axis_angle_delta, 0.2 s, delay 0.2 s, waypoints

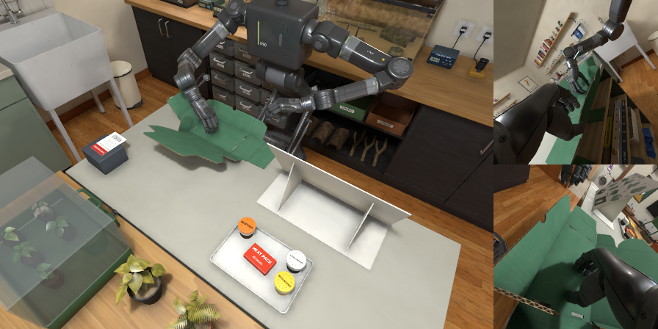R 490 -58 818, 0 0 -100, 12 99 0, 45, tips 15 17 125, 21 76 126, 4 78 125, -12 77 122, -28 80 109. L 348 188 885, 31 -42 -85, -38 77 -52, 30, tips 15 -25 124, 21 -69 125, 4 -71 125, -12 -69 122, -27 -71 109. Base. Camera 1211 633 1660, -55 -37 -75, -57 82 1

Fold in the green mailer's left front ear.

right position: -0.1 0.0 -1.0; rotation: -0.60 0.74 -0.30 0.5; gripper: 4.7; thumb: 0.0 0.1 -0.1; index: 0.0 0.6 0.1; middle: 0.0 0.0 0.0; ring: 0.0 -0.1 0.0; little: 0.0 -0.1 0.0
left position: -2.3 -1.7 -6.9; rotation: -0.48 -0.46 0.75 17.0; gripper: 2.5; thumb: 0.0 -0.2 0.0; index: 0.0 0.1 0.0; middle: 0.0 0.2 -0.1; ring: 0.0 0.0 0.0; little: 0.0 0.0 0.0
base: 0.0 0.0 0.0
